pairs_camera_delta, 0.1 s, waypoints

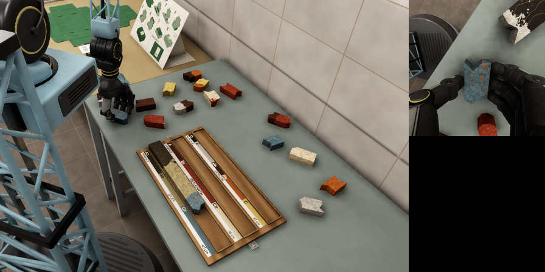R -339 -91 1324, -4 73 68, 39 -62 68, 44, tips 0 -34 176, 30 31 178, 0 33 178, -30 32 178. Base. Camera 889, 4 -73 -69

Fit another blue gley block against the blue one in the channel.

position x=+0 y=+3 z=+3 rotation rx=+0.2 ry=+0.8 rz=+0.4 grip=-19 thumb thumb_x=+0 thumb_y=+17 thumb_z=-5 index index_x=+0 index_y=-9 index_z=-2 middle middle_x=+0 middle_y=-9 middle_z=-2 ring ring_x=+0 ring_y=-9 ring_z=-2 | base forward=+0 left=+0 turn_left=+0.0
